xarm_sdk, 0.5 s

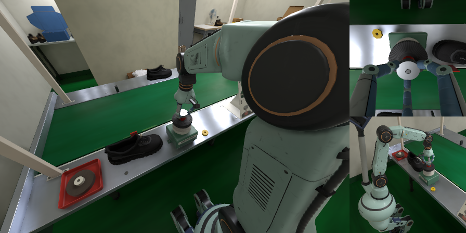R 413 -88 208, 5 0 -100, 52 86 2, 42, tips 0 -28 146, 25 16 146, -27 14 146. Base. Camera 51 169 618, 61 -35 -71, -50 -87 0
arm.set_servo_cartesian([413.4, -88.1, 208.0, 178.7, 2.6, 148.8])
arm.set_gripper_position(252)
arm.move_thumb(0.0, -27.6, 146.3)
arm.move_index(24.7, 15.6, 146.0)
arm.move_middle(-26.8, 14.4, 146.5)
base.move(0.0, 0.0, 0.0)

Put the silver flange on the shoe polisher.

arm.set_servo_cartesian([415.4, -88.0, 193.5, 179.4, 0.3, 148.8])
arm.set_gripper_position(163)
arm.move_thumb(0.0, -15.4, 142.1)
arm.move_index(10.8, 5.6, 140.0)
arm.move_middle(-8.7, 5.5, 139.5)
base.move(0.0, -0.1, 0.0)
